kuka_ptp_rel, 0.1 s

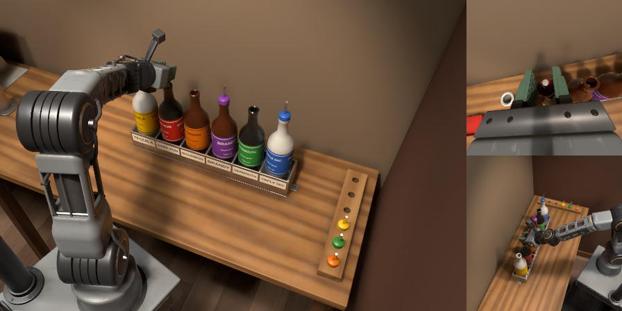R joints -35 6 117 -92 20 -76, 523 247 1137, 85 18 -50, 21 -98 0, 28. Torso joints 510. Camera -84 -461 1844, 52 40 -76, 62 -78 1

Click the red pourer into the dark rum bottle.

PTP_REL {A1 -0.03, A2 0.39, A3 0.51, A4 -2.49, A5 0.13, A6 2.66}
GRIP(15.9)
